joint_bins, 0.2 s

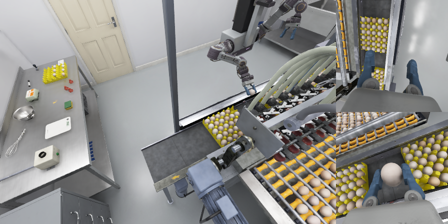R joints 136 59 41 122 48 39 152, 482 -314 1105, 83 -17 -53, -20 -98 0, 39. L joints 160 21 68 84 77 -63 56, 342 90 1338, 18 -31 -93, -95 21 -25, 72. Torso joints 548. Base. Camera 903 -1196 1937, -57 25 -78, 50 86 -8

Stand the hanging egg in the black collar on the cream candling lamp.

128 128 128 128 128 128 128 124 128 128 128 128 128 128 128 255 128 112 89 111
